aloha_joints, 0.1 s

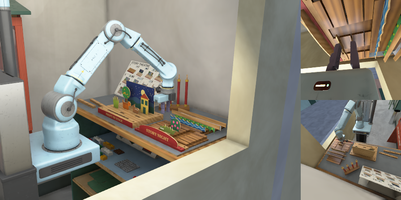R joints -8 41 -30 98 11 56 43, 582 -110 122, 0 0 -100, 100 -1 0, 24. Torso joints 586. Camera -467 -1150 603, 64 71 -28, 75 -67 1
[-0.142, 0.712, -0.521, 1.707, 0.188, 0.979, 0.744, 0.33, 0.586]

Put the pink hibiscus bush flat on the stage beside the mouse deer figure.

[-0.050, 0.740, -0.510, 1.659, 0.180, 0.996, 0.673, 0.33, 0.586]
